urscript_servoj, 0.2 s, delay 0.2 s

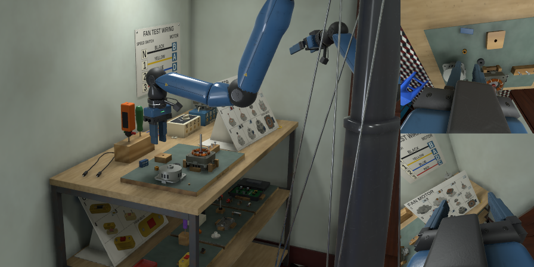R joints -1 -14 144 -1 -65 1, 494 -214 404, 91 0 -42, 0 -100 0, 94. L joints 36 13 87 0 -101 -17, 433 473 135, 0 -1 -100, 33 -94 1, 30. Torso joints 817. Base. Camera -1265 1230 713, 84 -46 -29, -48 -88 0
servoj([-0.0093, -0.2499, 2.5219, -0.0132, -1.1330, 0.0136]) # right
rq_move(0) # right
servoj([0.6321, 0.2334, 1.5188, 0.0058, -1.7585, -0.2943]) # left
rq_move(175) # left
set_torso([0.817])
set_base([0.000, 0.000, 0.0000])

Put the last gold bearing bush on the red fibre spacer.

servoj([-0.0093, -0.2516, 2.5233, -0.0138, -1.1321, 0.0141]) # right
servoj([0.6489, 0.2456, 1.3133, 0.0015, -1.5594, -0.3125]) # left
set_base([0.000, 0.000, 0.0001])
